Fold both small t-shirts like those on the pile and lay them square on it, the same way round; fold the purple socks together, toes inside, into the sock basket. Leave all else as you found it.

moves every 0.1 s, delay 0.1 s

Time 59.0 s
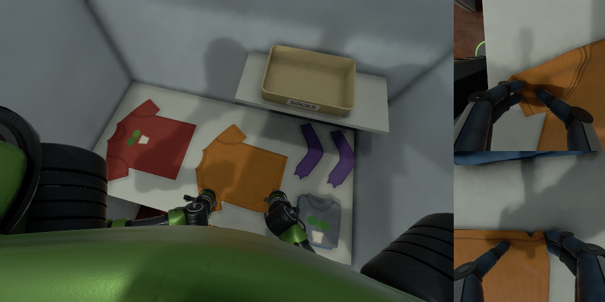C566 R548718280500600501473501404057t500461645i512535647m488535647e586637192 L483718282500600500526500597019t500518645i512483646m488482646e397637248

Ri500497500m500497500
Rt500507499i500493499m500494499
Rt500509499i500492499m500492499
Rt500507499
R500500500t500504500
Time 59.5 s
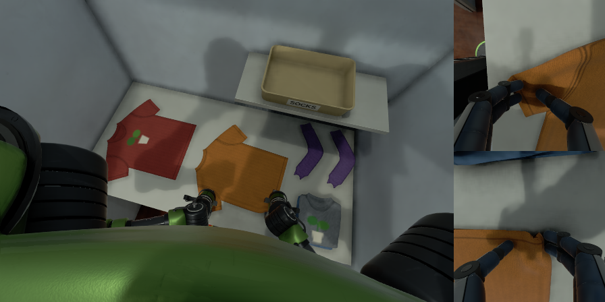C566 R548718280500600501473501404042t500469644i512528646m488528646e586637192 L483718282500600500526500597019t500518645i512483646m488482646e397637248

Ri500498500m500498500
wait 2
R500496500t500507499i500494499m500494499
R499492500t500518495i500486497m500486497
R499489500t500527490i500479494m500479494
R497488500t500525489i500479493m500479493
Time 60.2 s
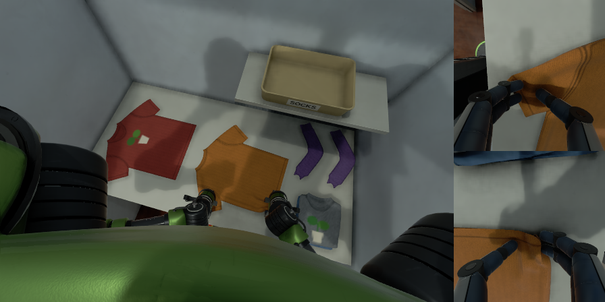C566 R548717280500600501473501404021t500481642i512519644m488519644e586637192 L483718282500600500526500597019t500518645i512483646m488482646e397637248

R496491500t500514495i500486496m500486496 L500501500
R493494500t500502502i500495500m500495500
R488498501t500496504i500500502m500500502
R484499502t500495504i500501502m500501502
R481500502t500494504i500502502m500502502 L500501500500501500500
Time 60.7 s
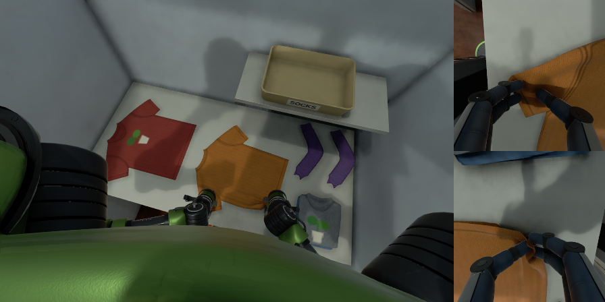C566 R545714280500600501473501404000t500493640i512508643m488508643e589638196 L483718282500600500526500597019t500518645i512483646m488482646e397637248

R480500502t500495504i500503502m500503502
R482501502t500496503
R485502501t500497502 L500501500
R490505501t500498501i500501501m500501501
R492508501i500501501m500501501 L500502500
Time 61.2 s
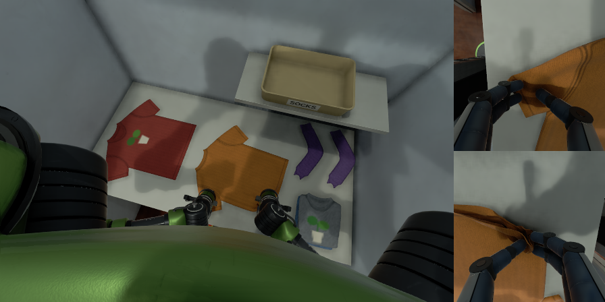C566 R538714281500600501473501404007t500486644i512510645m488510645e592641203 L483718282500600500527500596019t500518645i512483646m488482646e397637247

R495511501t500499500i500501501m500501501
R496511500
R498508500t500499500
hold
Lt500501501
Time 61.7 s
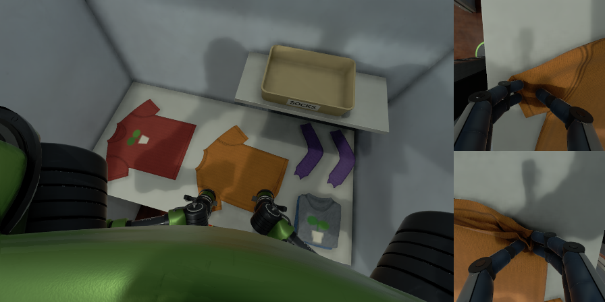C566 R536718281500600501473501404010t500485644i512512646m488511646e591642205 L483718282500600500527500596019t500518645i512483646m488482646e398637248

Rt500499501m500501501
Ri500501500
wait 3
R500502501t500505498i500495499m500496499 L501502501t500494498i500504499m500505499
R500502502t500515493i500488495m500489495 L501502502t500485493i500512496m500512496
R501502503t500524487i500481491m500482491 L501501503t500476487i500519492m500520492
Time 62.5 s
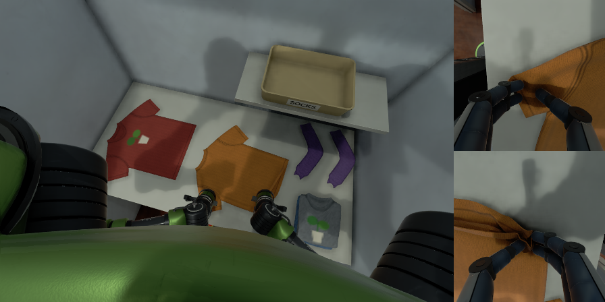C566 R536718281500600501473501404002t500489643i512508645m488509645e591642205 L483718282500600500527500596010t500513643i512486645m488486645e398637247

R501501504t500523488i500482491m500481491 L501501504t500477488i500519492m500519492
R501500505t500518490m500484492 L501500504m500514494
R501500505 L501500504t500488494i500512495
R501500504t500518490i500483492 L501499504t500488494i500513495m500513494
R501500503 L501499504t500487494
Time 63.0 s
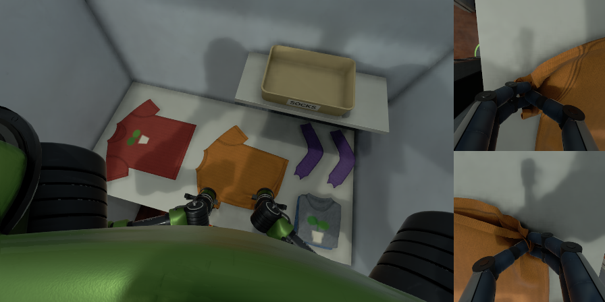C566 R537718283500600501473501404000t500494641i512506644m488505644e589642205 L483718283500600500527500596000t500502638i512494642m488497641e399638245

R501500503 L501500504i500514494m500510495
L501500503m500511495
R501501502 Lt500487493i500516493m500512495
hold
Lt500486492
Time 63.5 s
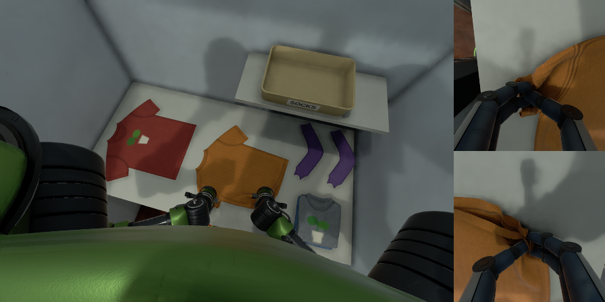C566 R537718284500600501473500404000t500493641i512506644m488505644e588642204 L483718284500600500527500596000t500501639i512494644m488497643e400638244

Li500516492m500513494
hold
Li500517492
Lt500485492m500513493
R500500500
Li500517491
Lt500484491m500514493
hold
R501497499 Li500518491
R502494498 L500500500
R504491497 L499499499t500484490m500515492
R506490496 L499498498
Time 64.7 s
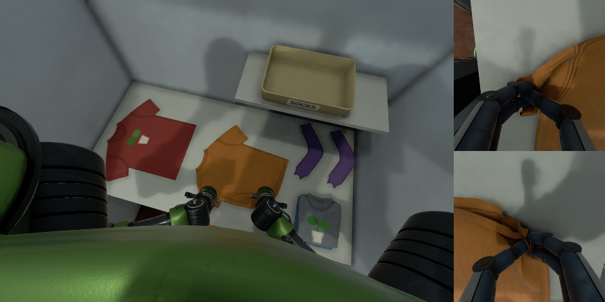C566 R537718284500600501473501404000t500493641i512506644m488505644e589642204 L483718284500600500527500596000t500500640i512495645m488498644e400638244

R508493495 L499498498
R510496494 L499497498
R512499493 L499497498
R513500492 L499497498
R513500492 L499497498
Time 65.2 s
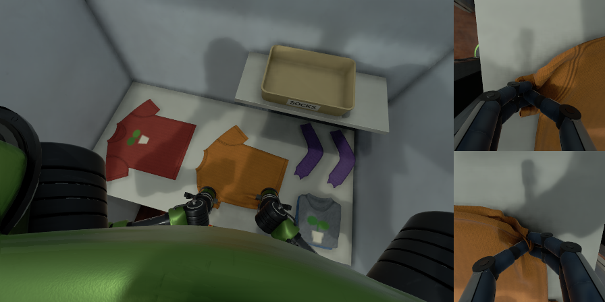C566 R541715281500600501473500404000t500494641i512506644m488505644e590639199 L483717284500600500527500596000t500500640i512495645m488498644e399637244

R514500491 L499498498
R514501492 L499498498
R513501493 L499498498
R510501494
hold
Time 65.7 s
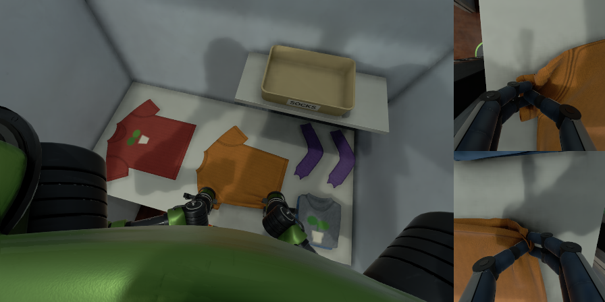C566 R546715278500600501473500404000t500494641i512506644m488505644e590636193 L483716283500600500527500596000t500500640i512495645m488498644e398637245

hold
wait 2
Rt500516491i500485493m500486494 Lt500486491i500516491m500513493
R500500500t500505497i500496497m500497498 Lt500499498i500504496m500501498
Rt500488503i500512501m500513502 Lt500517504i500487501m500485502
Rt500480504i500519502m500521502 Lt500524505i500479502m500478503
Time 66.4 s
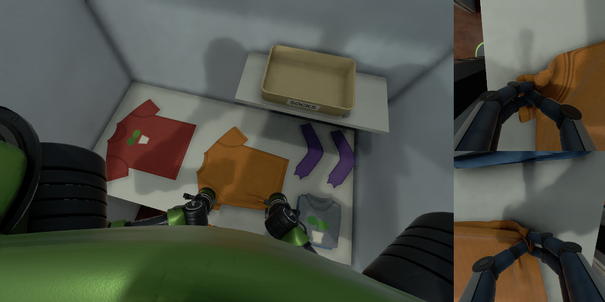C566 R547715278500600501473501404000t500492641i512508644m488507644e590636192 L482716283500600500527500596000t500503640i512494644m488495644e398637245

Rt500478505i500521503m500522503 Lt500525506i500479503m500480503
Rt500487503i500513502m500513502 Lm500486501
Rt500495501i500505501m500505501 Lt500507501
Lt500502500i500498500m500497500
hold
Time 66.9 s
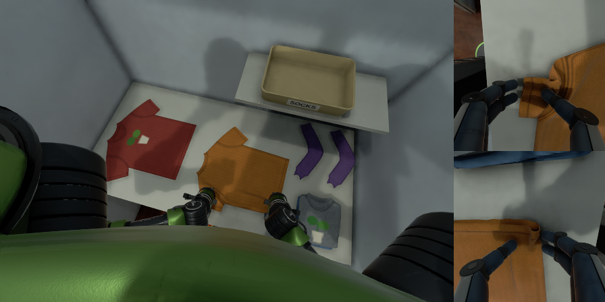C566 R547715278500600501473501404036t500473646i512527647m488526647e590636192 L482716283500600500527500596036t500527646i512474647m488474646e398637245

hold
Rt500501500
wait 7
R500496501 L500496500
R501491501 L499492500
R501486502 L499488500
R501482502 L498486500
R500481502 L499484500
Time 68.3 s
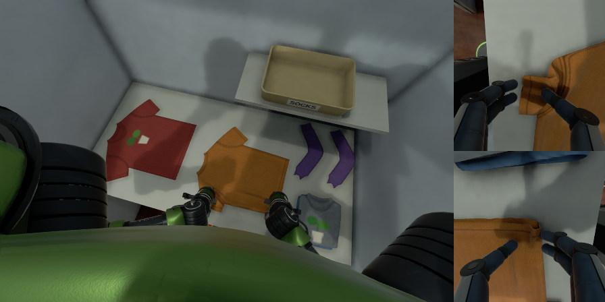C566 R547712278500600501473501404036t500473646i512527647m488526647e589636191 L482713283500600500527500596036t500527646i512474647m488474646e397636245

R500480502 L499483500
R500482502 L499484500
R501484502 L499487500
R501490501 L500491500
hold
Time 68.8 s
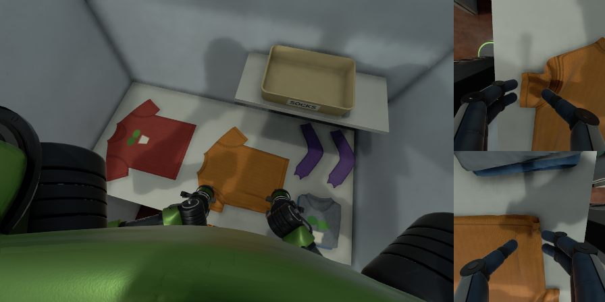C566 R547705279500600501473501404036t500473646i512527647m488526647e589635190 L482707283500600500527500596036t500527646i512474647m488474646e395635244

R500498500
hold
L500500500
hold
R500501499 L501501501
R500503497 L504503501
R501506495 L506504502
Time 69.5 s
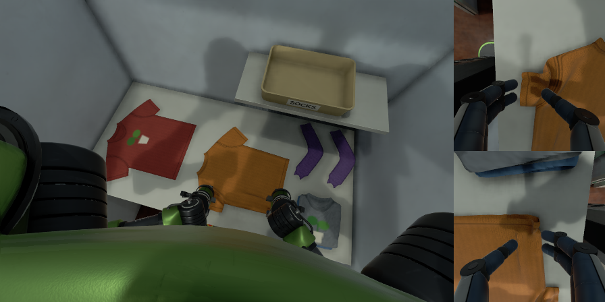C566 R547705279500600501473501404036t500473646i512527647m488526647e589635190 L482707283500600500527500596036t500527646i512474647m488474646e396635244

R501509493 L509506503
R501511492 L510508503
R501512491 L510509503
R501513493 L509510503
R500514494 L508511503
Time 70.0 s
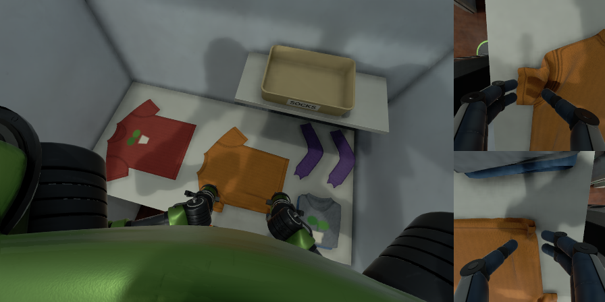C566 R548709276500600501473501404036t500473646i512527647m488526647e593634191 L486710284500600500527500596036t500527646i512474647m488474646e399638245

R500514496 L505512502
R500514498 L503512501
R500514500 L502512501
R500514500 L501512500
R500513500 L500511500
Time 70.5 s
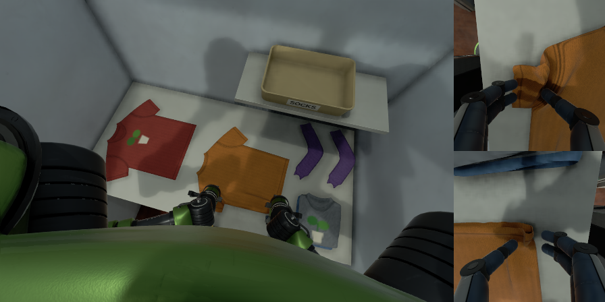C566 R548715275500600501473501404036t500473646i512527647m488526647e593634192 L487715285500600500527500596036t500527646i512474647m488474646e402640245

R500512500 L500510500
R500509500 L500508500
hold
hold
hold
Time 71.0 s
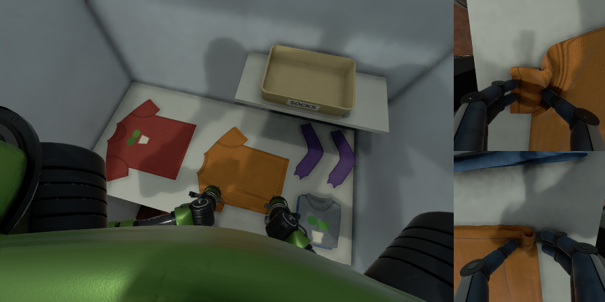C566 R548718275500600501473501404036t500473646i512527647m488526647e593635193 L487718285500600500527500596036t500527646i512474646m488474646e403640246

hold
Rt500506500i500494500m500494500 Lt500495500i500505500m500505500
L500501501
Rt500506500i500494500 L500501502t500495500
Rt500506500i500494500m500494500 L500501503t500495500i500505500m500504500
Rt500506500i500494500m500494500 L500501503t500495500i500505500m500504500
Rt500506500i500494500m500494500 L501501503t500495500m500504500
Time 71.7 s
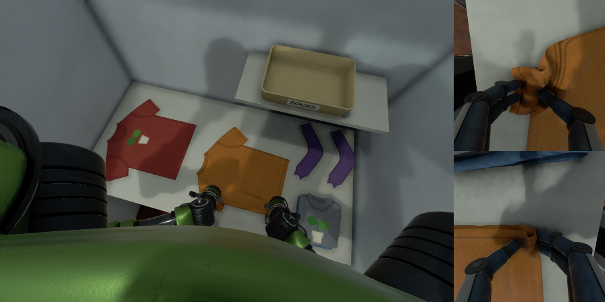C566 R548718275500600501473501404022t500480646i512519647m488519647e593635193 L487718285500600500527500596025t500521646i512479646m488479646e403640245

Rt500506500i500494500m500494500 L501501503t500495500i500505500m500504500
Rt500506500i500494500m500494500 L501501503t500495500i500504500m500504500
Rt500506500i500494500m500494500 Lt500495500i500504500m500504500
Rt500506500i500494500m500494500 L500501502t500495500i500505500m500504500
Rt500506499i500494499m500494499 Lt500495500m500504500
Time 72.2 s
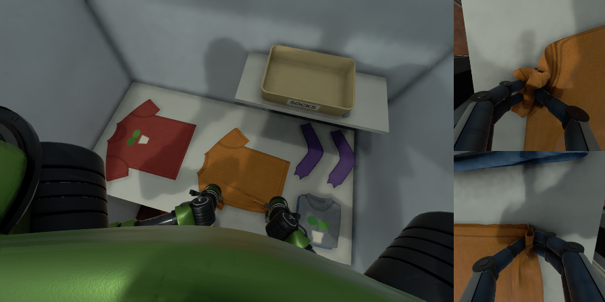C566 R548718275500600501473501404005t500489646i512511647m488511647e593635193 L488718287500600500527500596012t500514646i512485646m488485646e404640244

Rt500507499i500494499m500494499 L500501501t500495500i500505500m500504500
Rt500507499i500494499m500493499 Lt500495500i500505500m500505500
Rt500502499i500494499 Lt500494500i500505500m500505500
Ri500493499m500493499 L500502500t500494500i500506500m500505500
Rt500508496i500494497m500494497 Lt500494500i500506500m500505500
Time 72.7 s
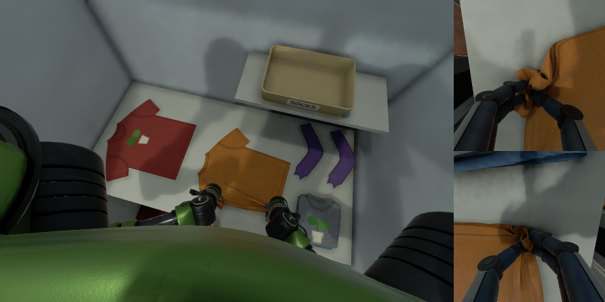C566 R548718275500600501473501404000t500491647i512507648m488507648e593635193 L488718287500600500527500596001t500508646i512490647m488490647e404641243

Rt500520490i500487493m500487493 L500502500t500499499i500507499m500506499
Rt500530483i500480488m500480488 Li500503499m500507499
Rt500532480i500477487m500477487 Lm500507499
Lm500507499
Rt500530481 Lt500497499i500503499m500503499
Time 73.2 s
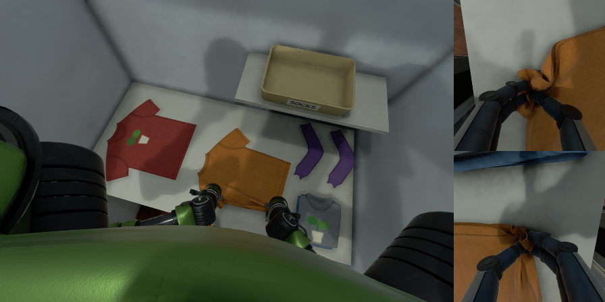C566 R548718275500600501473501404000t500493646i512505647m488505646e593635193 L488718287500600500527500596000t500509646i512492647m488493648e404641244

Lt500487494i500510496m500510495
Lt500477487i500518491m500518490
Lt500470481i500524487m500524486
hold
Lm500523487
Li500522488
hold
R500498500498500501500 L499497500498500501500
R500493499496500501500 L499492501496500502500
R501489499493500502500 L499486502493500502500
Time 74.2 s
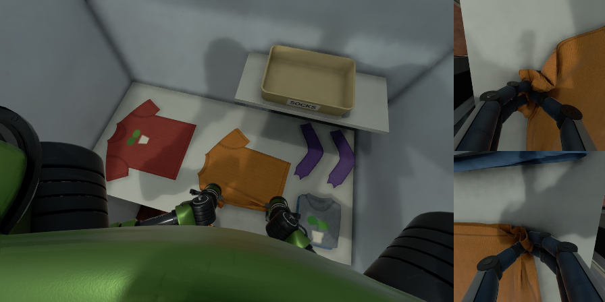C566 R548717275499600499473499404000t500493646i512505647m488505646e591635192 L488717287499600499527502596000t500507645i512494646m488494647e405641242

R501485498492500502500 L500482503492500502500t500472482
R501485499490500503500 L500480504490500502500
R501484501489499503500 L500480506489500503500
R502485504488500503500 L501481509488500503500
R502485506487500504500 L502481512487500504500
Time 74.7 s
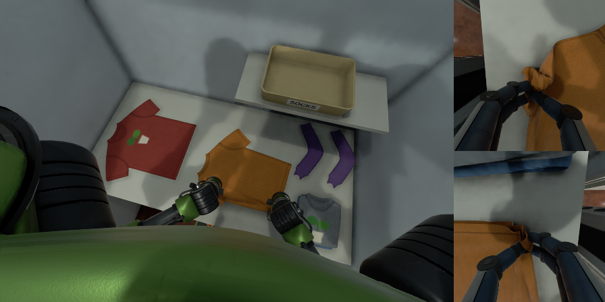C566 R548711274496599486474485405000t500493646i512505647m488505646e580637188 L488710289496599485526515595000t500507645i512494646m488494647e412643236

R503487507487500504500 L503482514487500504500
R503488508486499504500 L504483517486500504500
R503490509486499504500 L504486518486500504500
R503491510486500504500 L504489518486500504500
R503493510486500504500 L504491518486500504500
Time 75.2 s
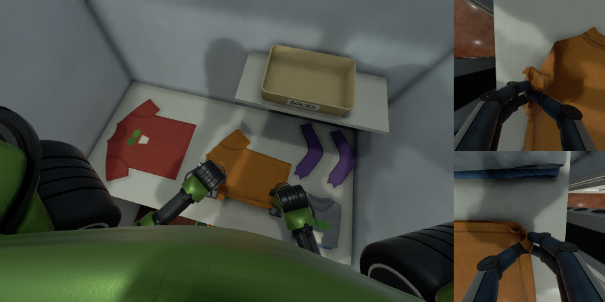C566 R549707277490594467475466409000t500493646i512505647m488505646e566643195 L489703294491594467525535591000t500507645i512494646m488494647e428649237

R504495511486500504500 L505493518486501504500
R504496511486500503500 L505494519487501504500
R504497511487500503500 L505496519487500504500
R503497511488500503500 L505497518488500504500
R503498511489500503500 L505498517489500503500
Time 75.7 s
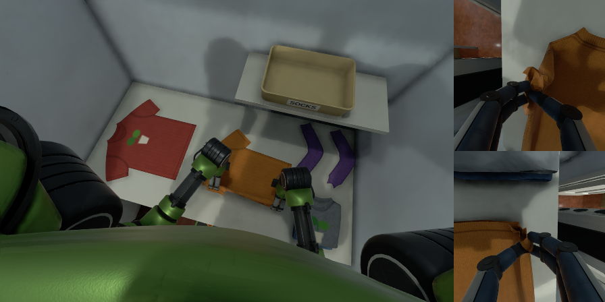C566 R551705281486586451477448417000t500493646i512505647m488505646e560649208 L491701301486585450523552582000t500507645i512494646m488494647e441653248

R502499510490500502500 L504499515491500503500
R502499509491500502500 L503499513492500502500
R501499507 L502499510494500502500
R501499504496500501500
hold
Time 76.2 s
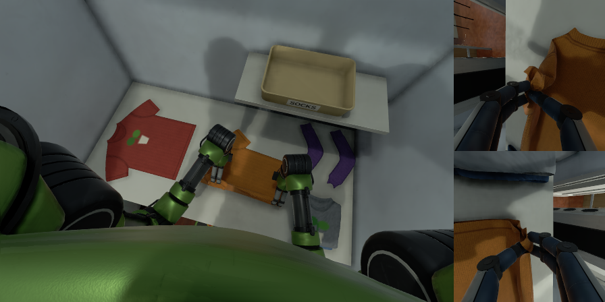C566 R551704284483579441479439424000t500493645i512505647m488505646e559652217 L492701306483579441521562576000t500507645i512494646m488494647e448654255

R500500499 L500499499500500500500
hold
L500500499
hold
hold
hold
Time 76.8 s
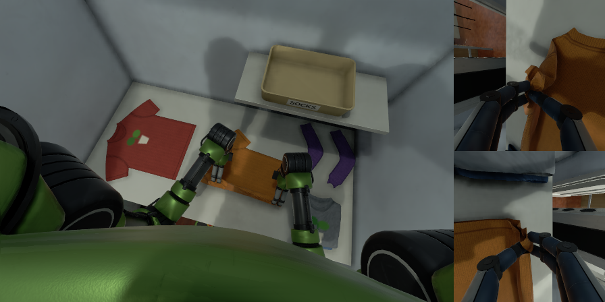C566 R551705284483579441479438424000t500493645i512505647m488505646e558652218 L492701306483579441521562576000t500507645i512494646m488494647e448654256

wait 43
R500500501499500500500 L500500502499500500500
R501501502497500501500 L501502505497500501500
R501503505495500501500 L502504508495500501500
R502505506494501501500 L503506510494500502500
R502506507493501501500 L503507512493500502500
